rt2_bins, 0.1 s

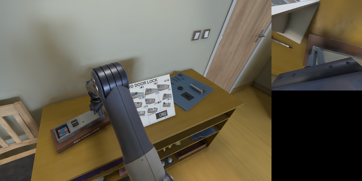R 592 -9 90, -1 0 -100, -60 80 0, 8. Base. Camera 12 106 734, 64 -43 -64, -55 -83 0

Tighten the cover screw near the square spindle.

0 128 128 128 128 128 124 243 128 128 128
